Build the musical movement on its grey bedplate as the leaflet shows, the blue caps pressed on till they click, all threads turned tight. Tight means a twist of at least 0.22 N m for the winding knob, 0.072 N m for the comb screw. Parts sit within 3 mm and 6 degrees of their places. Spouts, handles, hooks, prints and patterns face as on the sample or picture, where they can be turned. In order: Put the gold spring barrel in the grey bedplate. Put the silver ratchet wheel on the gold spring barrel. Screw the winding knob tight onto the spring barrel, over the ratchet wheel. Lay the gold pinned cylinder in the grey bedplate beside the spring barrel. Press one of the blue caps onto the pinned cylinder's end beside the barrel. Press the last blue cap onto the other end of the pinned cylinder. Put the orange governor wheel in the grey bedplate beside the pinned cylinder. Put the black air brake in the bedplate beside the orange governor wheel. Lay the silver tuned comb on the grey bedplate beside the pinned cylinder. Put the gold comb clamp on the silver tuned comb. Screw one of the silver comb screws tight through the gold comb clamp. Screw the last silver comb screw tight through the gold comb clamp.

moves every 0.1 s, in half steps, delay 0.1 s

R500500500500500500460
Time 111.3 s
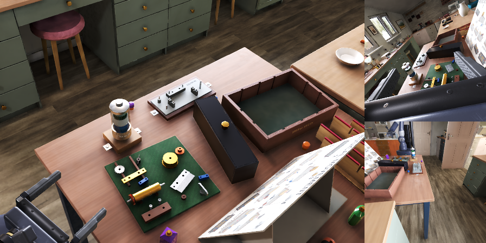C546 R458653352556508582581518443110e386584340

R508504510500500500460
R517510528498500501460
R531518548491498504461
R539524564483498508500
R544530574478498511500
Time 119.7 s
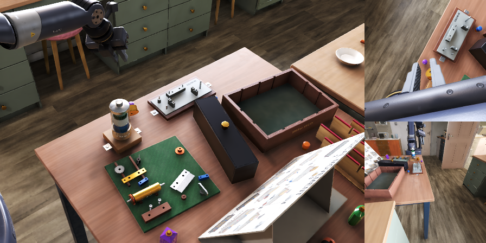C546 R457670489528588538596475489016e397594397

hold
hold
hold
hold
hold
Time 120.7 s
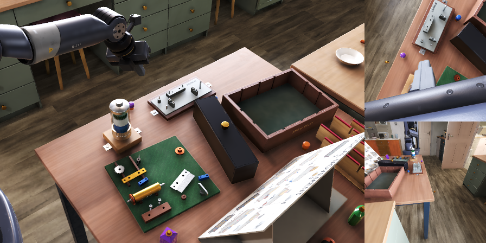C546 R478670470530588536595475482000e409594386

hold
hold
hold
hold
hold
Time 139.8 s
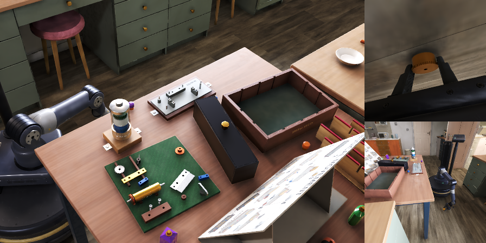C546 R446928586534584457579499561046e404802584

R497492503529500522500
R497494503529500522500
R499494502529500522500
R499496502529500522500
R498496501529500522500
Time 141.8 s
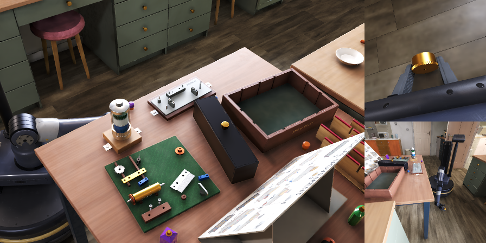C546 R445928588461575554580499560046e432808544

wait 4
R501498502
hold
hold
hold
R500500500501500502500
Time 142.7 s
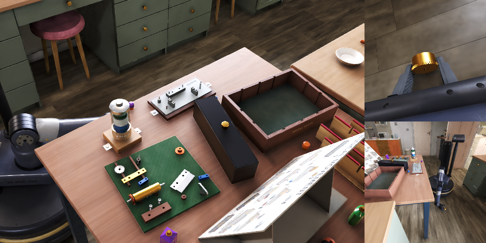C546 R445928589461574554580499560046e432809544

R500502500503500503500
R498502499505500503500
R498500499505500503500
R500500500505500503500
R500500500505500503500
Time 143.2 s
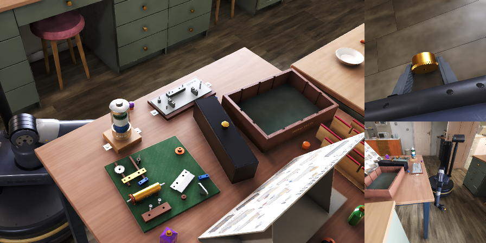C546 R444929588459571557580499560046e431812542

R500500500
hold
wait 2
R500500500500500500512
hold
hold
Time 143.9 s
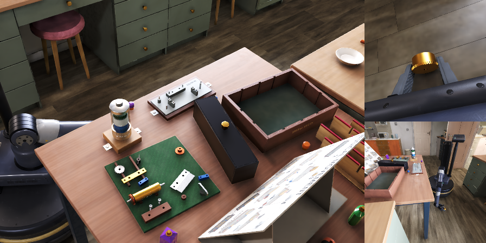C546 R444929588457570558580499560049e431814541

hold
R500498500499500498500
R498500499492500492500
R498500501483500487500
R499500502476500483500
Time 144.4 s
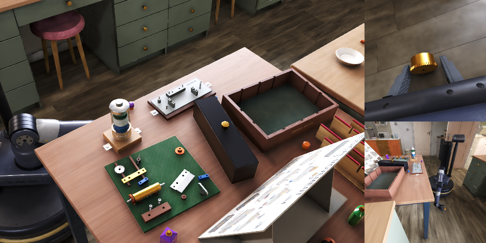C546 R444929588459572556580499560058e431812542

R500500500472500480500
R500500500473500478500
R498500499471500478500
R498500499471500478500
R500500500471498478500
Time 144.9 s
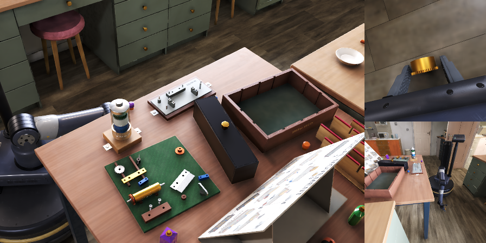C546 R444930589474590536580499560058e429799553

R500500500471498478500
R500498500471500478500
R500498500471500478500
R499500498471500478500
R500498500471500478500
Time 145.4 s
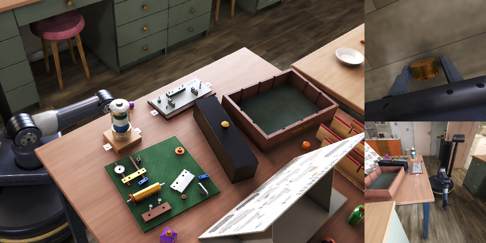C546 R444930589494599509580499561058e422793566

R502498501471500478500
R502498499471502478500
R501498498471502476500
R501498498471500476500
R502498501471500478500
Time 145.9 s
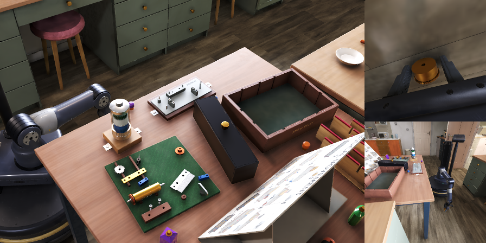C546 R444930589514597483580499560058e413794577

R502496501471500478500
R500496500471500476500
R500496500471500476500
R500498500471500478500
R499498502472500480500
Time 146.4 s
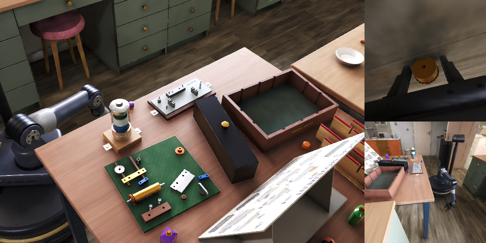C546 R444929589534584457580499561058e402804585

R499498502476500481500
R499498502481500485500
R498498499487500488500
R500496500491500494500
R500498500495500497500
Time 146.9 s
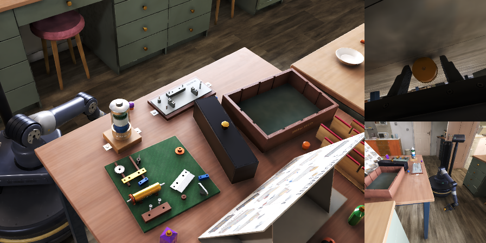C546 R443929590545567442580499560058e394817587

hold
hold
hold
R500500500500500500460
R500500500500500500460
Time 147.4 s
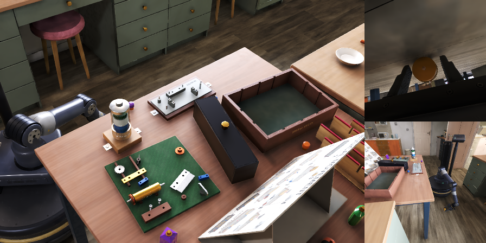C546 R443929590546565440580499560058e393819586

R501498498502500501460
R500498500502500501460
R500498500500500500490
R500498500500500500490
R500498500500500500490
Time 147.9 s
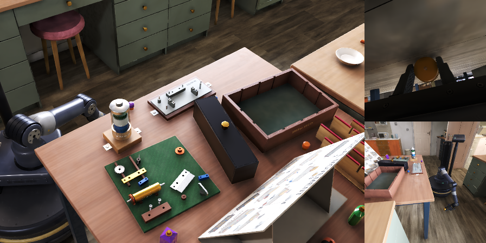C546 R443929590546566440580499560043e393819586

hold
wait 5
R498482499505504503500
R496466499511510507500
R496448501516516510500
R494438500519518513500
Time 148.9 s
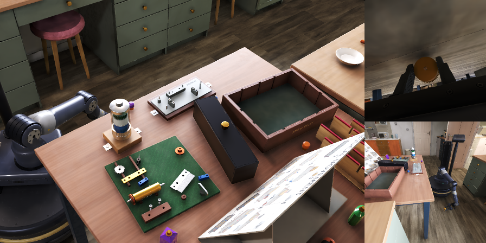C546 R443926590542569442582499558043e395812587

R496430501523520515500
R495426497525522515500
R495422497527522514500
R495424497528522512500
R495424495526522511500
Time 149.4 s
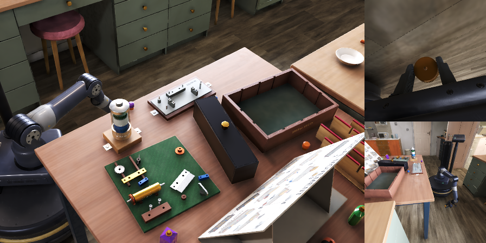C546 R442907589523585453591499541043e404783585

R496424493526522511500
R498424493528522510500
R498422491529522508500
R499422489529522508500
R499422489529522506500
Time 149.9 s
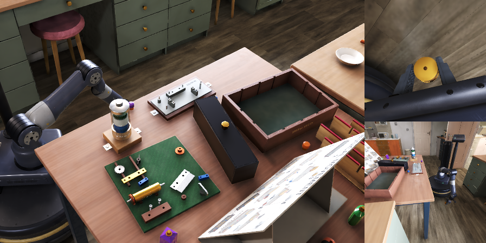C546 R441887587507596474598499521043e408756573

R499422487528522503500
R499422487528522503500
R502422486531522502500
R502420484529522502500
R503420482529522500500
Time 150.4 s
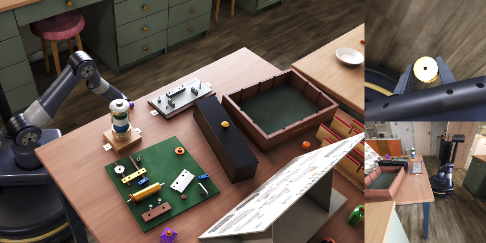C546 R441866584501600502600499500043e406734557

R503420480530522498500
R506420479530520498500
R506420477530520496500
R507418475529522493500
R505420474529522493500
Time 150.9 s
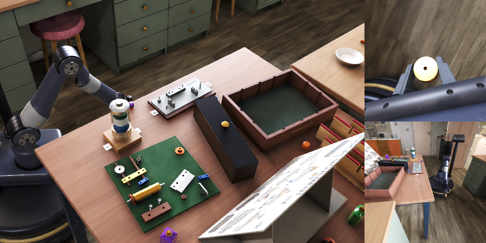C546 R442844578507595529598499480043e398717539

R508416471529522493500
R508418469529522491500
R508418469528522489500
R509420467526520488500
R511422468523520490500
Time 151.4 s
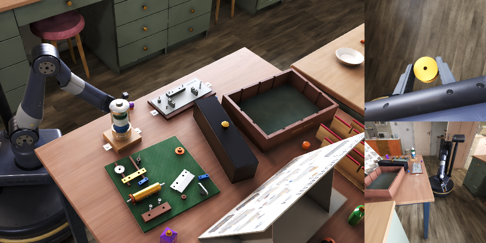C546 R444821570523584550592499460043e383705524

R510434470522518489500
R507448475517514490500
R505464483512510493500
R503480490
R501494496
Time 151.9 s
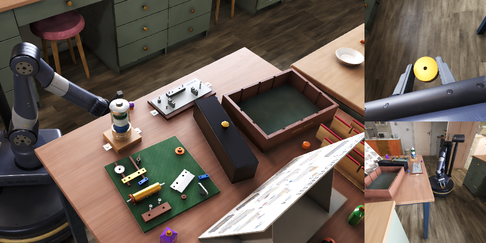C546 R446805562538571559585500447043e370700517

hold
hold
hold
R498494499
R498488499e498492499
R500482500e500484500
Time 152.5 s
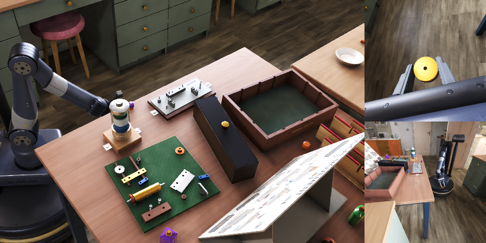C546 R447804562538571560584500446043e369700517

R500478500e502478501
R500472500e502470501
R500464500e502464501
R501458498e500460500
R501452498e496458499
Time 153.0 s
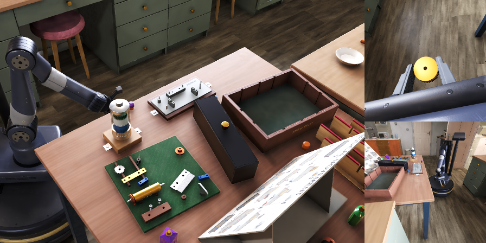C546 R447797562538571560584500446043e369693517

R498448499e492458498
R498448499e492456498
R500452500e498456499
R500458500e502458501
R500458500e500460500
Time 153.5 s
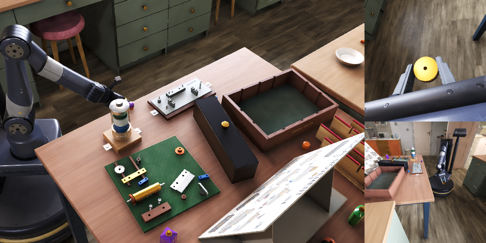C546 R447784562538571560584500446043e367681516

R501460498e500460500
R501458498e500460500
R498462499e502460501
R498458499e500460500
R500458500e502460501
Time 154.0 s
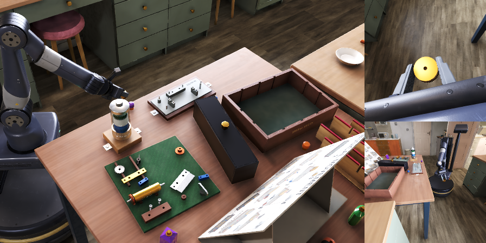C546 R447773562538571560584500446043e367670516

R501456498e500458500
R500458500e502458501
R498456499e500458500
R498458499e500458500
R501454498e498458499
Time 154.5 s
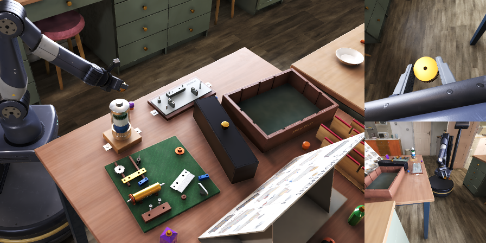C546 R447761562538571560584500446043e367658516

R501456498e500460500
R500460500e500460500
R498460499e502460501
R498456499e500458500
R501456498e500458500
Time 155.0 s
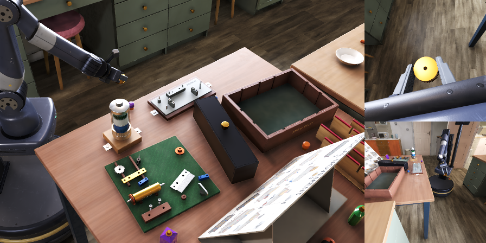C546 R447750562538571560584500446043e367647516

R501460498e502460501
R500458500e500460500
R498458499e500460500
R498456499e498458499
R501460498e502460501
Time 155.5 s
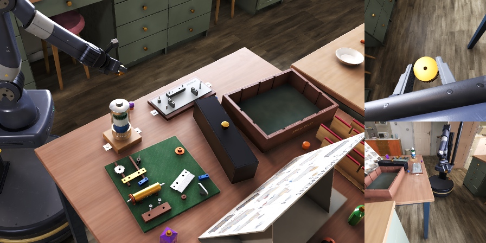C546 R447739562538571560584500446043e367636516

R501458498e500460500
R500458500e500460500
R498458499e500460500
R498458499e502458501
R501456498e500458500
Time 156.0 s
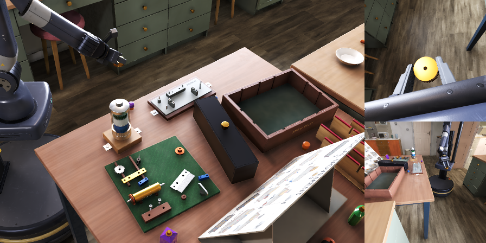C546 R447727562538571560584500446043e367624516

R501456498e500458500
R498458499e500458500
R498456499e500458500
R500456500e500458500
R501456498e500458500
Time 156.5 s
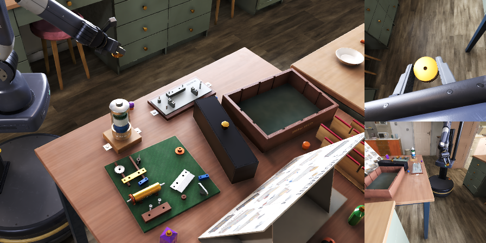C546 R447716562538571560584500446043e367613516

R501460498e504460501
R499468498e508462502
R498472499e510464503
R498480499e506476502
R500486500e500486500
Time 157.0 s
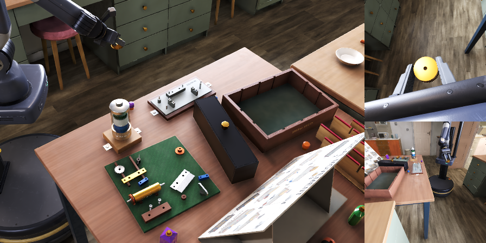C546 R447706562538571560584500446043e369602517

R501492498e498496499
hold
hold
R498496499
R498490499e498492499
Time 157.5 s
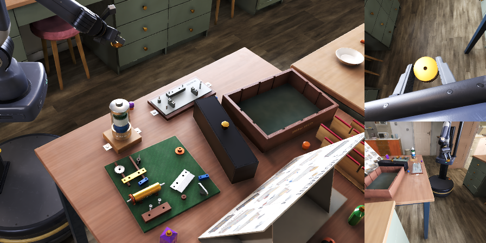C546 R447705562538571560584500446043e369600517

R498478499e500478500
R501462498e498464499
R501450498e494458498
R498446499e490456497
R498452499e494458498
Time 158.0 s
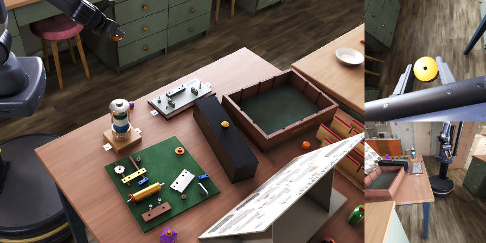C546 R447696562538571560584500446043e368594516

R500462500e504460501
R501478498e514468502
hold
hold
hold
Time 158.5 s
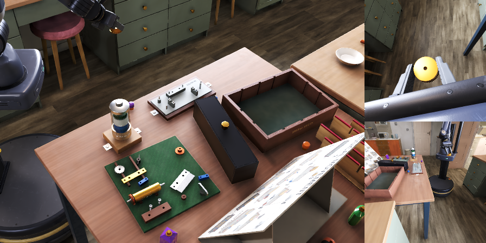C546 R447689562538571560584500446043e369585517

hold
hold
B503501496
B510506487
B520511475
B530516463
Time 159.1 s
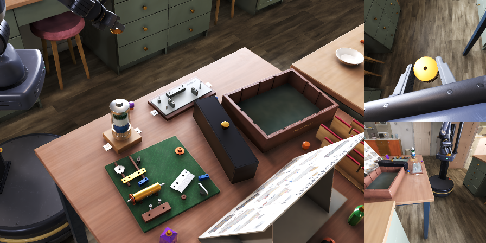C546 R449689561539570559583500445043e371585517

B539521451
B547525442
B552527435
B555527431
B558528427
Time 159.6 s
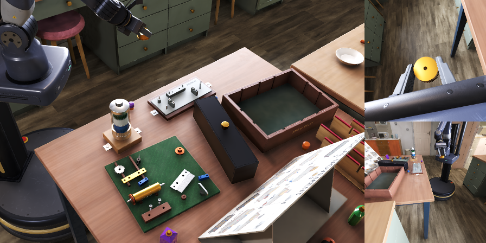C546 R478689551550571550571500430043e393585523

B559529426
B556528430
B553527434
B547524442
B540521450
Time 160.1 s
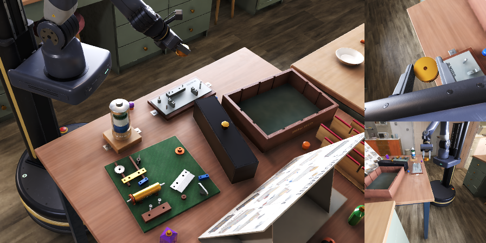C546 R514689527561571535550500413043e424585523

B531517460
B522512471
B512507484
hold
hold
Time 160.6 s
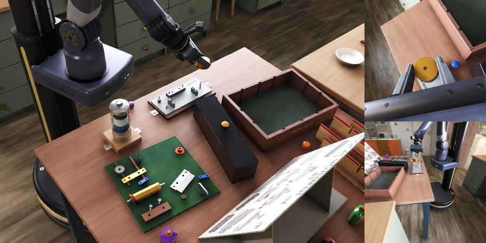C546 R529689512565571527538500407043e439585519

hold
hold
R498514493
R495532488
R496548491499502502500
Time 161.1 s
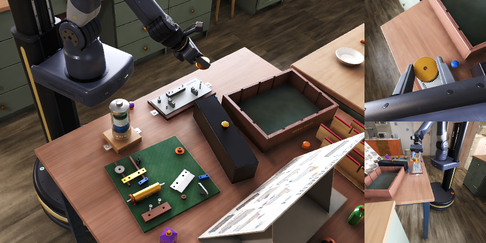C546 R529690511566571527538500407043e440585519

R497554495
R499544498498502501500
R499530498
R498518499
R498508499
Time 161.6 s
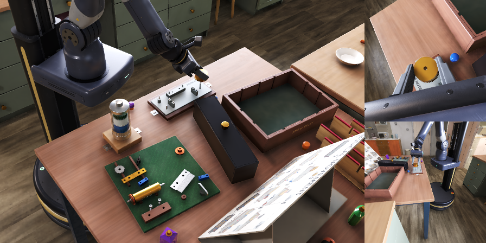C546 R529702510565572525537499407043e450589514

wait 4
R498498499
R496498499
hold
hold
hold
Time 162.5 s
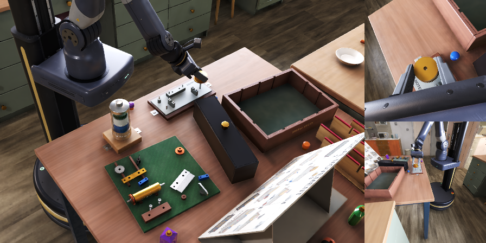C546 R528704510565572525537499407043e451589514

R500504500
R502508499
R501508498
R498506499
R498504499
R498504499
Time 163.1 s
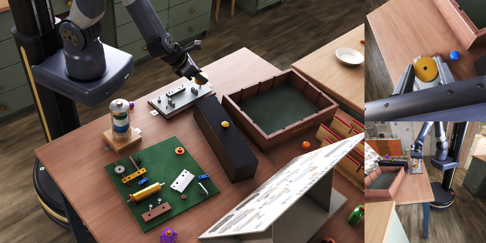C546 R529706510565572525537499407043e453590513

R498506499
R498510499
R498510499
R498510499
hold
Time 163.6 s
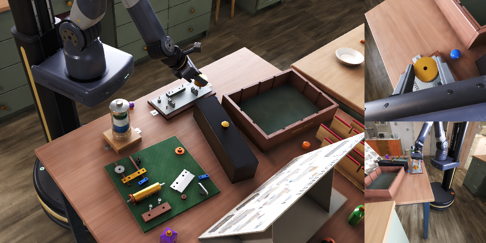C546 R529708510565572525537499407043e455591512

hold
R498502499
R498500499
hold
hold
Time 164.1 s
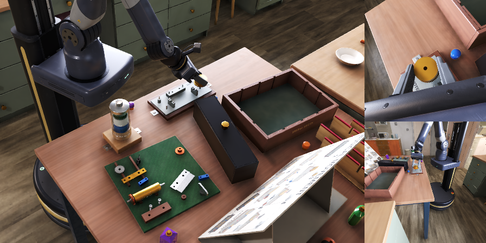C546 R529708510565572525537499407043e455591512

hold
R498502501
hold
R500502500
R500502500
hold
